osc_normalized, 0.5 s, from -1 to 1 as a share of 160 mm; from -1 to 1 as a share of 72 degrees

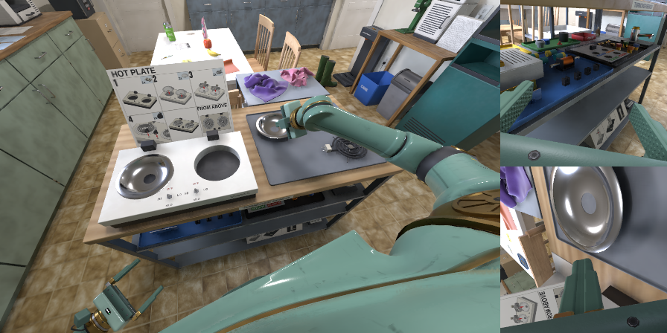R 572 -337 925, 74 3 -68, -68 -3 -74, 0. L 322 258 685, 49 -86 -13, -87 -47 -16, 110. Base. Head -24 53. Camera 146 -30 1335, 55 -24 -80, -40 -92 0

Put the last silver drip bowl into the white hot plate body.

[-0.082, -0.352, -0.250, 0.007, 0.033, 0.024, 0.45, 0.000, 0.000, 0.000, 0.000, 0.000, 0.000, -1.00, 0.000, 0.000, 0.000, 0.000, 0.000]
